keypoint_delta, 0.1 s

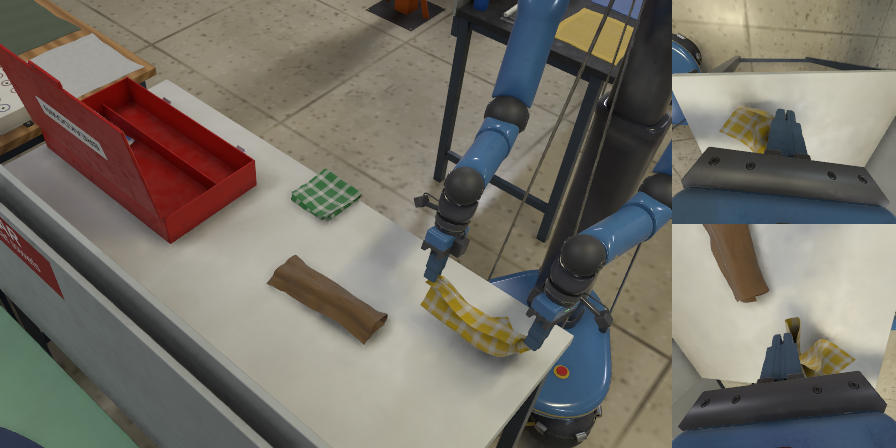R 236 1156 967, -18 96 -20, 65 26 71, 2. L 419 1155 798, -21 96 -17, -75 -27 -61, 2. Base. Camera 1305, 2 72 69, 100 -3 0

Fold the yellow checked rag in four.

R486510485504502504499499498 L486510485506502505500499500 B500500500
